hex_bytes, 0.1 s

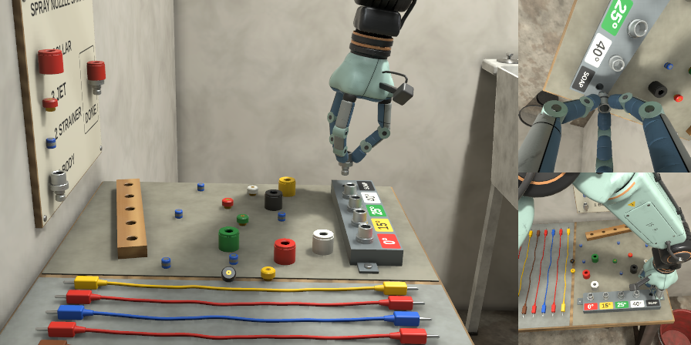R 138 297 956, -15 99 0, -99 -15 1, 13, tips 0 -15 146, 12 7 146, -13 7 146. Camera 373, 1 33 94, 100 -2 0

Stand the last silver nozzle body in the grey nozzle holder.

800800800800800800FFF8008008008008008008007F57F4
